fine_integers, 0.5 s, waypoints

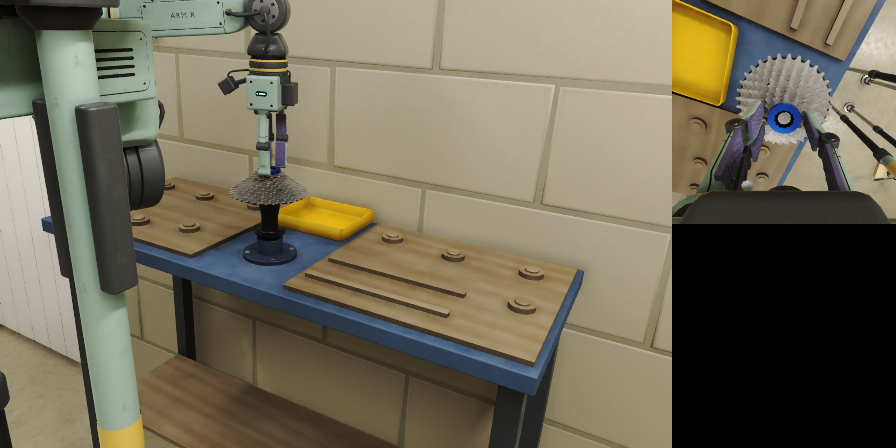R 566 11 179, 0 0 -100, -94 -35 0, 47. Base. Camera -208 -580 424, 81 47 -35, 51 -86 3
56604,1105,17870,-25827,17831,-3,4686,0,0,0

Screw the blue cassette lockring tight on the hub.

56543,1111,17852,-31345,1554,8,4690,-29,-6,0
